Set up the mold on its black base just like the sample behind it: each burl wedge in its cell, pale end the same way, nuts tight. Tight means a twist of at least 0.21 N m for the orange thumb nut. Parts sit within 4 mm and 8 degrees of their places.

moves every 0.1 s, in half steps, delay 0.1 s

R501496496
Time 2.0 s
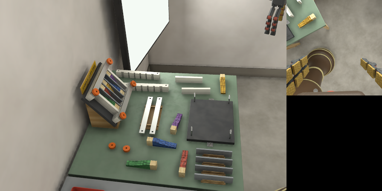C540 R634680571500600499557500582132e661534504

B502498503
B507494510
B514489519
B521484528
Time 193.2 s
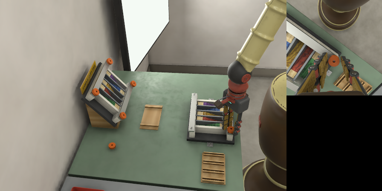C540 R569731467499600500551500414036e623573487

R502496501499388502500
R502496501499386502500
R502496501500384500500
R502498501500386500500
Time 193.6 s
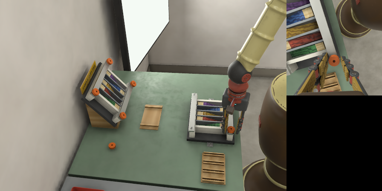C540 R570731468499600499598501478036e623573487

R502498501500386500500
R503498503500386500500e500504500
R501496503500386500500
R503496503500386500500
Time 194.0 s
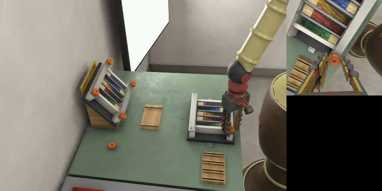C540 R570731468500600499582501557036e623574487

R501496503499386502500
R501498503499386502500
R502498501500386500500
R502496501500386500500
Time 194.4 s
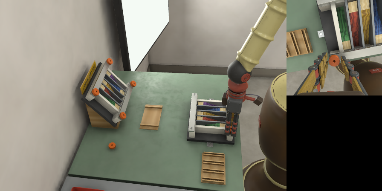C540 R569731468500600499513501599036e623574487

R501496503499386502500
R501496503499386502500
R501498503501386503500
R502498501502384501500
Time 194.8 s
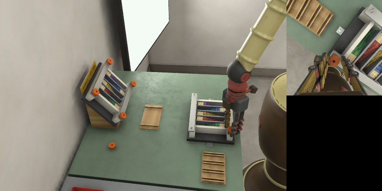C540 R569731469501600499436501576036e623574487

R502498501500384500500
R502498501500386500500
R502496501499386502500
R504496501499386502500
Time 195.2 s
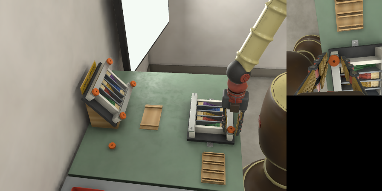C540 R568731468501600500400501503036e623574487

R504496501499386502500
R502498501499386502500
R502496501500386500500
R502496501502386501500
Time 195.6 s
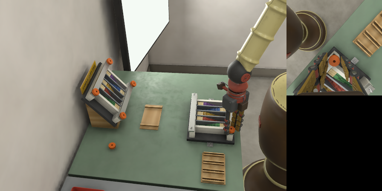C540 R568731467500600500430500428036e623574487

R502496501499386502500
R504498501499392502488
R504498501500422500500
R504498501500456500500
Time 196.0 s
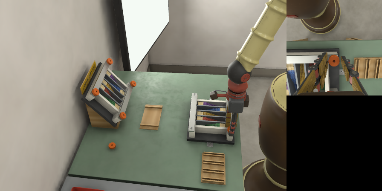C540 R569731467499600500494500400036e624574487

hold
R501496503499496502500
hold
R502496501500500500500
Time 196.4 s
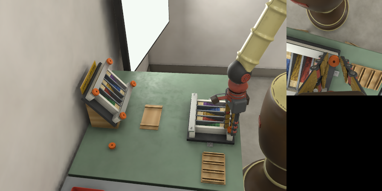C540 R569731467499600500514500401028e624574487

R502496501500500500494
hold
hold
R502496501500546500500
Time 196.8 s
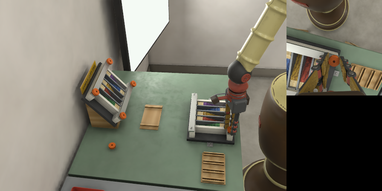C540 R569731467499600500514500401027e624574487

R502496501500592500500
R502498501500614500500
R502498501500614500500
R502498501499614497500
